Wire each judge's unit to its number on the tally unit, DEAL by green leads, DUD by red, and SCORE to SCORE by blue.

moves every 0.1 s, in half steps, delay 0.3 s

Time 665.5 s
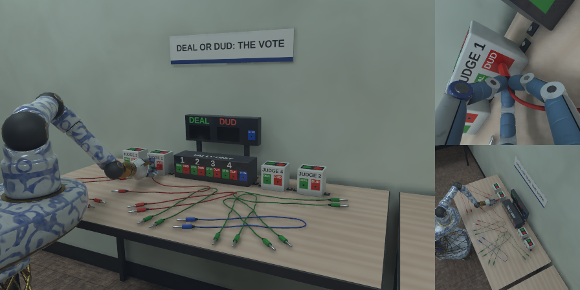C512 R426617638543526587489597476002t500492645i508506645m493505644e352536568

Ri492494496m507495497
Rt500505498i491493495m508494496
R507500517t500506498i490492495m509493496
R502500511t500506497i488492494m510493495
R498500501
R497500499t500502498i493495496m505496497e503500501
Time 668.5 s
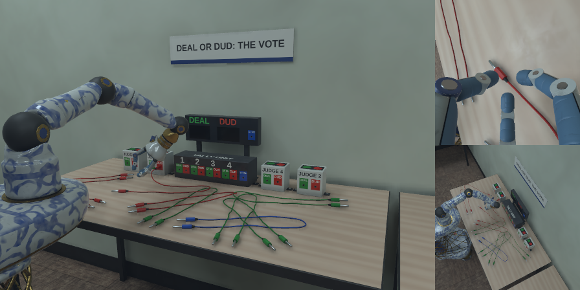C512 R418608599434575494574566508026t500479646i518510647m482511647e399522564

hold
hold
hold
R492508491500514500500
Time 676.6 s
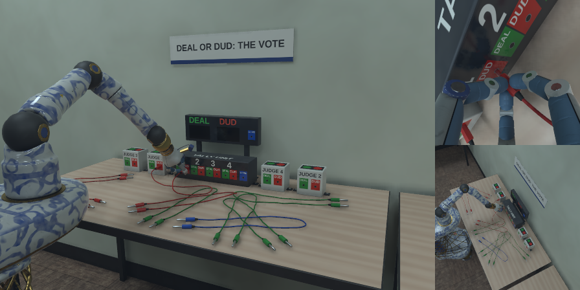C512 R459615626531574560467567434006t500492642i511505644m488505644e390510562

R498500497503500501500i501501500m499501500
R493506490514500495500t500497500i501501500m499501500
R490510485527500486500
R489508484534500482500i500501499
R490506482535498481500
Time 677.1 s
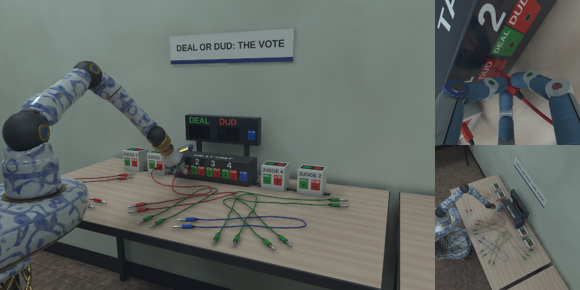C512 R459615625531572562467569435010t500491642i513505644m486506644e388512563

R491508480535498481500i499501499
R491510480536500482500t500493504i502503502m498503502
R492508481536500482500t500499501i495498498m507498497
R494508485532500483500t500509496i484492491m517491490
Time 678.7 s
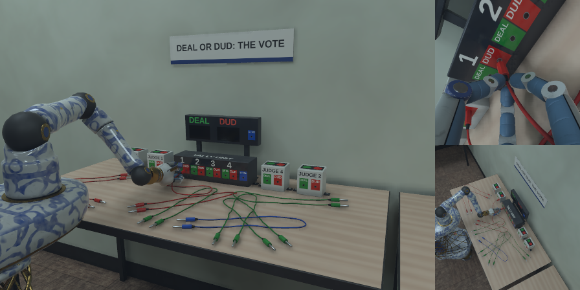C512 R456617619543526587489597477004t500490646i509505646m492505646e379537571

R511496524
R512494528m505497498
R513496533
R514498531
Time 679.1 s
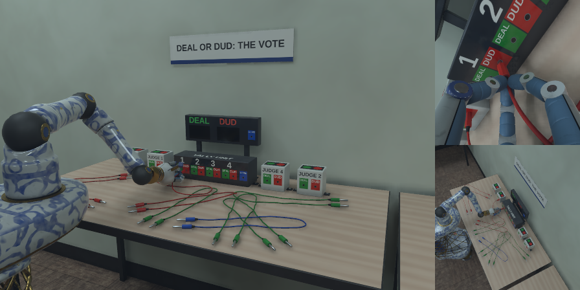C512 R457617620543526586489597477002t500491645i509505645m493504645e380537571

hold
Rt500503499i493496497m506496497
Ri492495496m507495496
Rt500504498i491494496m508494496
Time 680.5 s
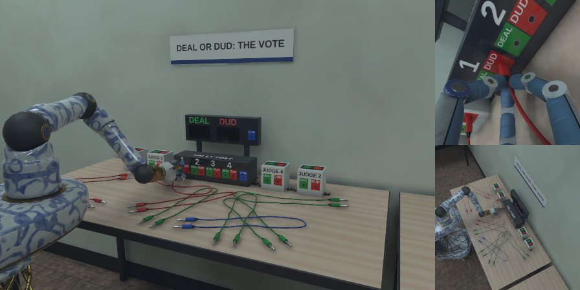C512 R457617622543526587489597477009t500486645i511506645m490506645e380537571

R428446479477522513500e417378467
R408466498466528521500i499500500e407370450
R404488515457532530500
R406496526454534539500
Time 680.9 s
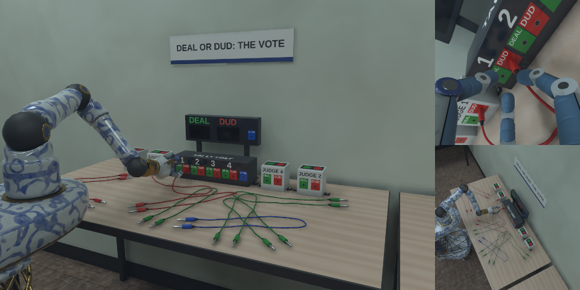C512 R450607616547532582484595473027t500479647i519511647m482511647e368519567

R407496528452534543500
R404496527458536541500
R397498530467540537500
R386500532481542522500
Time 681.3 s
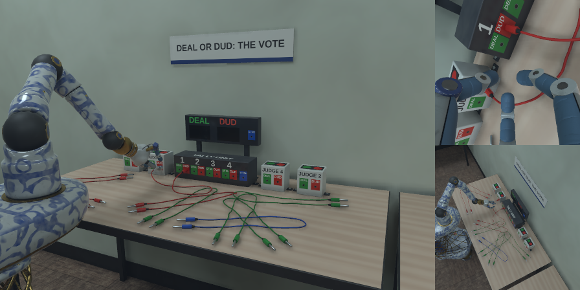C512 R430605618552565556456576453026t500479647i518511647m482511647e356498555

R382502530496544505500
R378504531505542489500
R379504532506540481500
R380508534506538484500e413610487
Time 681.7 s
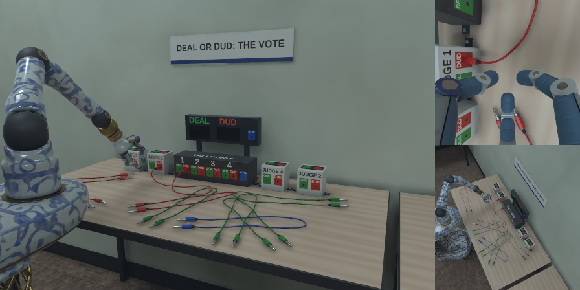C512 R407606623548583527428555458026t500479647i518511647m482511647e339504553

R393516532503534493500e460590501
R443534523500522500500e495568518
R493548515499510503500
R512536506
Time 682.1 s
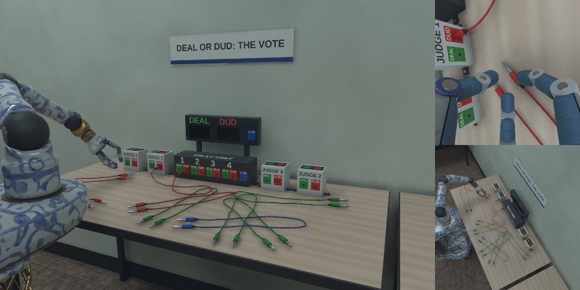C512 R382607629562577514425564483026t500479647i518511647m482511647e320526551

hold
hold
hold
R528514505
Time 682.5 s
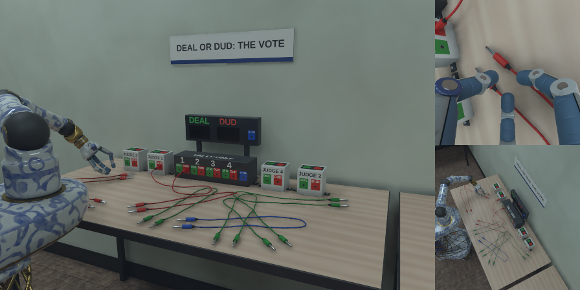C512 R378614632563577509424564488026t500479647i518511647m482511647e322532554

R550530509
R557536512501500502500
R549534508
R532528504
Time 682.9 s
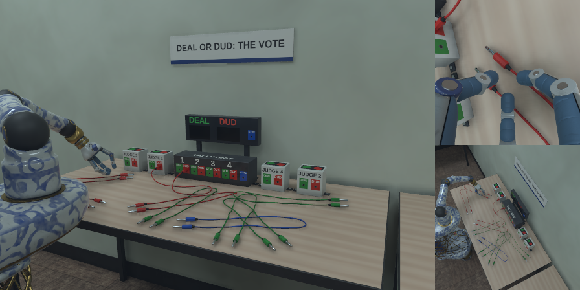C512 R382616632563577509424563488026t500479647i518511647m482511647e325534556

R517520503
R507512500
R504510499i501502501
R503510501t500501500i500502501m500502501
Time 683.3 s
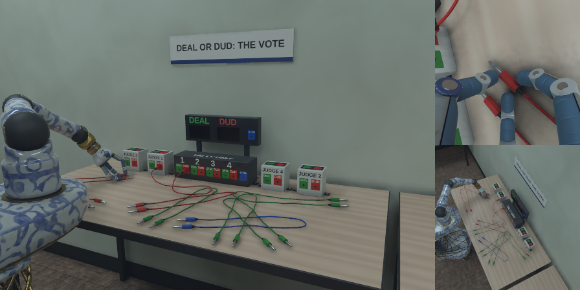C512 R391623634562578510423563489025t500479647i518509646m482509646e330537560

Rt500504498i496500499m504500499
Rt500508497i492498497m508498497
R502508499t500509496i489497496m511497496
Ri492498497m508498497
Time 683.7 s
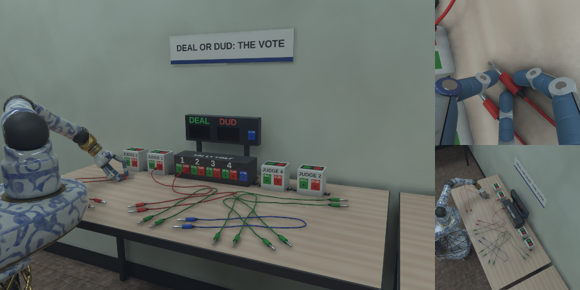C512 R391624634562578510423563489021t500479646i516506645m484507645e330538560

Rt500505498i492498497m508498497
Rt500504499i492499497
R502504499
Rm508499497
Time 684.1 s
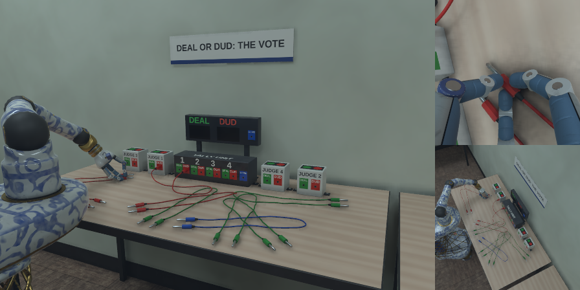C512 R391624634562578510423563489011t500486644i512504643m487504643e330538560

hold
R500500500m509499497
R500490500t500503499
R500476500
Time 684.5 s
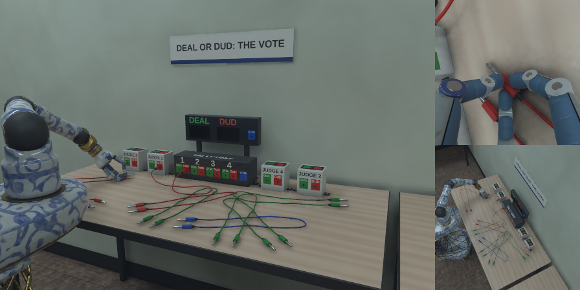C512 R391624634562578510423563489011t500486644i512504643m487504643e330538560

R499458498t500501499i491498496m509498496
R501462497e494480495
R502480499
hold
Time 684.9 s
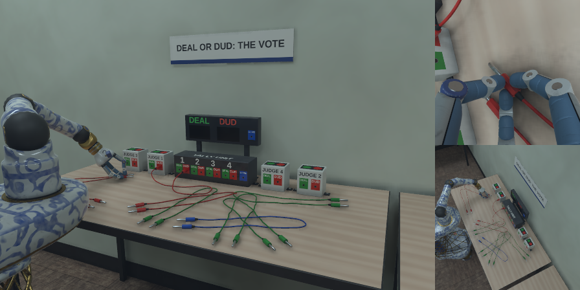C512 R391620634562578510423563489010t500488643i513505644m487505644e330534559

Rm510498495
hold
R502484499498500501500t500501500i489498495m511498494
R508456497499498503500
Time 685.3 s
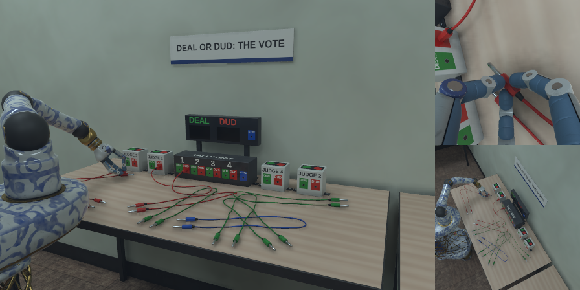C512 R392617634562578510423563489010t500488643i512505644m487505644e329533559

R533446485498492508500
R572458467495482518500
R600474455497478509500e548416496
R608488449504482488500i488499495e514462493
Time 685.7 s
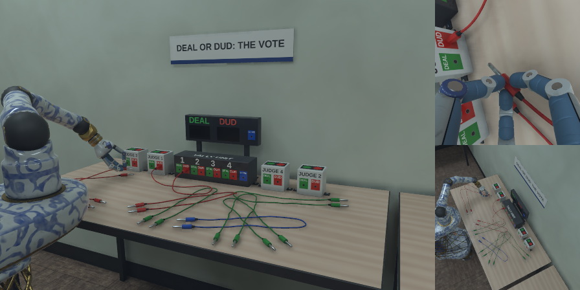C512 R394610633559580511422560486010t500488643i512505644m488505644e331525558

R606496449510488469500e481510494
R604500450512492458500
R604502450513486459500i488498494m512498494
R605500452513474469500
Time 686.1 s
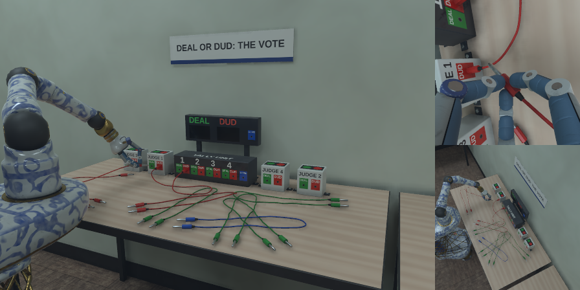C512 R417607623562576520428565477010t500488643i512505644m488505644e336515557

R610500448507462483500m512499494
R612502447499456498500
R610502448494454509500i488499494
R610498448490452514500t500500501
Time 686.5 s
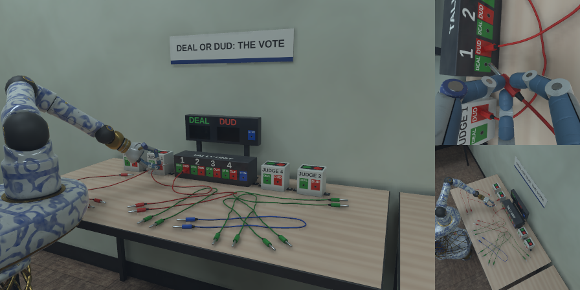C512 R441606613571559538448581472010t500488643i512505644m488505644e340519560

R611498450489454515500
R614498451486458515500
R614506458486460512500m513499494
R614516468487464509500
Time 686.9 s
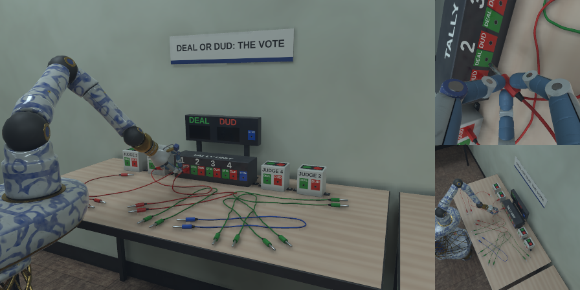C512 R463607603550567555455574450010t500488644i512505644m487505644e380502559

R595532490488474508500
R563542517493486505500t500499500
R531534527i487499494
R510518518
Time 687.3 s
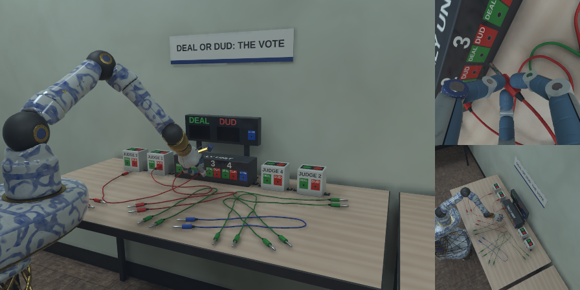C512 R485611598531575558465566433010t500488644i512505644m488506644e410505551

R503504505
hold
hold
hold
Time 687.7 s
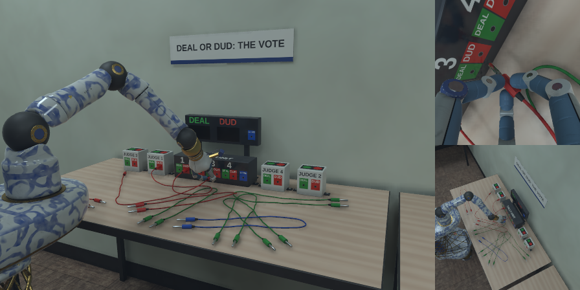C512 R489615601529576559466565432010t500488644i512505644m488506644e414511552

R504498509497500492500
R510496518496500483500
R509496520495500482500
R505498518494500485500
R505500518496500491500
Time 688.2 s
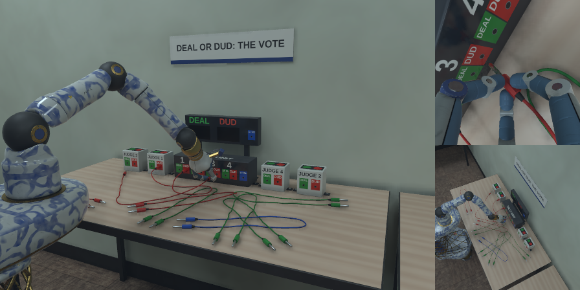C512 R490615603533575557470566431010t500488644i512505644m488506644e412512553

R507500517
R506500513t500499500
R504498509t500503498i492497496m509496496
hold
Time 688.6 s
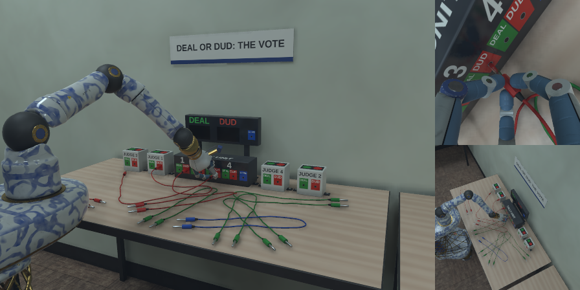C512 R492615607538574555475566429010t500488644i512505644m488506644e410514555

hold
Ri491497496
hold
R501498502501500502500t500503499i489496494m512496494
R504500502506500513500t500506497i484494491m516493491
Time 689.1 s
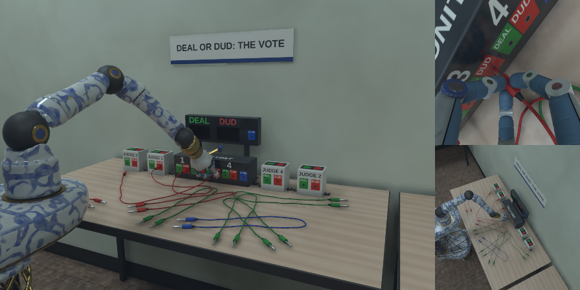C512 R492615608538574555475566429009t500490643i512505644m487505644e410514555

R507500503513500525500i484493490m517493490
R508500502517500532500i483493490
R508500502515500529500i484495491
R503500505503500508500
R498500508490500482500t500502499m517494490
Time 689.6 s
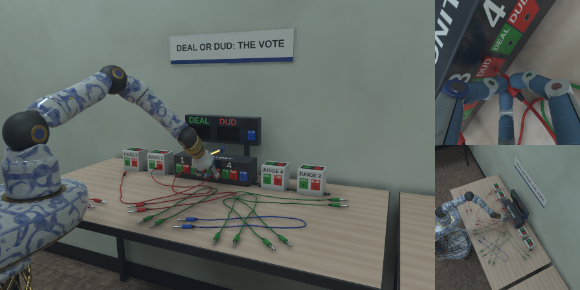C512 R493615608530575560467567433005t500493641i511503643m488504644e417515551

R496500512486500469500i484496491
R498500511487500470500
R501500509497500492500t500501500
R506500505509500516500m517494490
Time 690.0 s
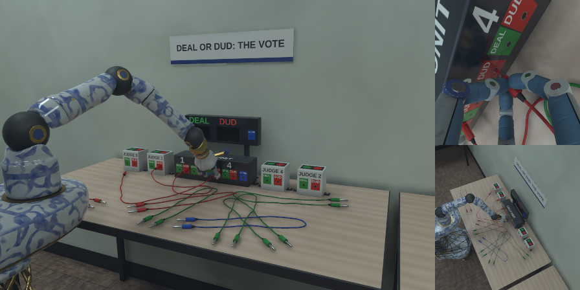C512 R493615609530575559467566433004t500494641i511503643m488504644e415514553

R507500503508500519500i483496491
hold
hold
Ri483497490
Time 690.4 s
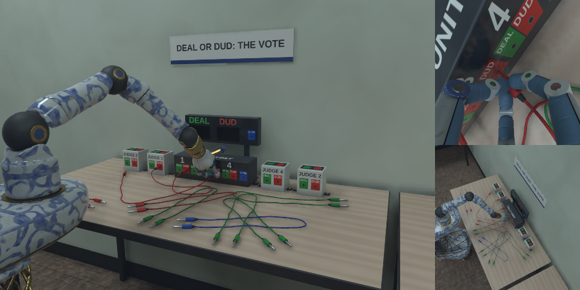C512 R494615610531574559467567433004t500494641i511503643m488504643e417515552

Ri487496493m513496493
Rt500500499i495499498m505499498
R500500500t500499500i501500500m499500500
R499500498t500498500i501501500m499501500
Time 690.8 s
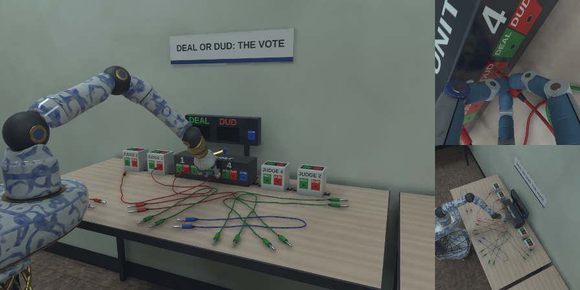C512 R494615610530575559466566433004t500494641i511504643m489504643e417515552

R497500495503498498500t500498501i502501500m499501500
R492504491515498494500t500498501i502502500m499501500
R490508485528500488500i501501500
R489510481533500485500t500499500
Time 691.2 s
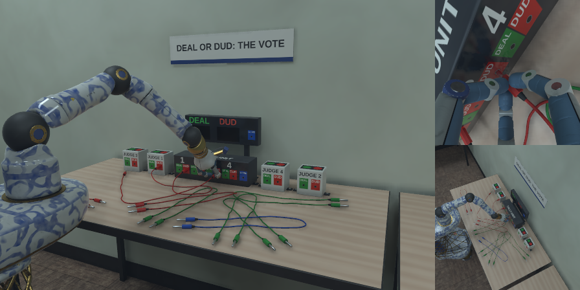C512 R494615609530574560467567434007t500492641i512504643m487505644e417514551

R490510478534500482500i500501500
R490512478535500481500i499501500
R490510478536500482500t500491505i504506503m498503503
R492510481536500482500t500497503i496500500m505500499
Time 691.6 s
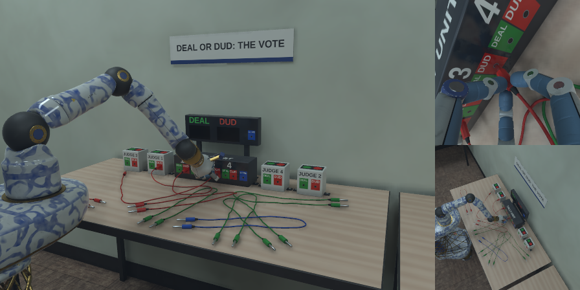C512 R491616606537556575475583450010t500491641i514505644m486506644e418517552

R493508486534500482500t500506498i486494493m515494492
R494506492522500490500t500497502i501501501m499502501
Ri505503503
Ri508506505m491506505
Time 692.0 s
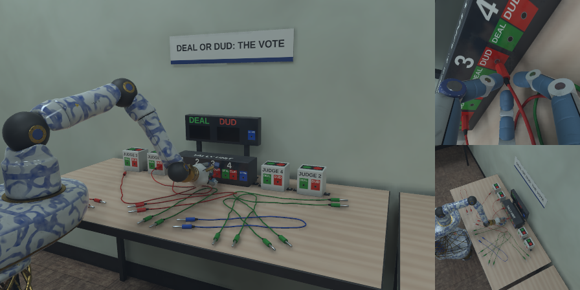C512 R490617602543530585487595473008t500488644i511506643m490506643e422528552

Rt500501501i501501502m498501502
Rt500505500i497498501m503498501
Ri495497500
Rt500505500i495497500m505497500
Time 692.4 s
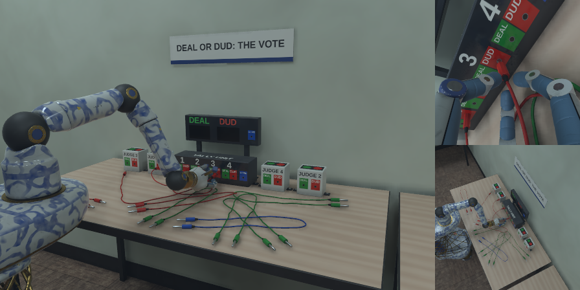C512 R490617602543526586488597477019t500483647i516509647m484509647e423530552

Rt500504498i494497497m506497497
Rt500514492i482490488m518490488
R501498502t500503498i495497497m505497497
R505498511t500505498i492496496m507496496
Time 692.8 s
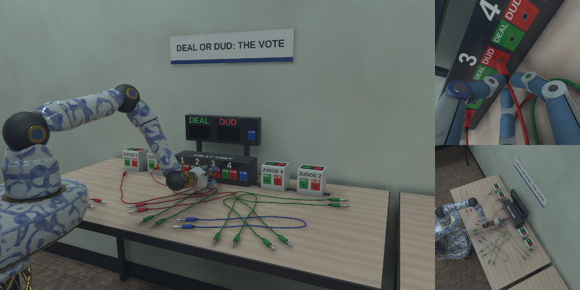C512 R490617602543526586488597477006t500490646i510506647m490506647e423530552

R508498519t500502499i495498498m505497498
R510496525
R510494529
R511496534t500502500
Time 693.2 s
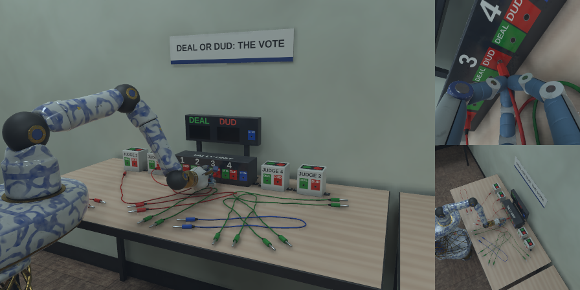C512 R491617603543526586488597477000t500493644i507504645m492505645e423530552

R512500531
R508498522
hold
hold
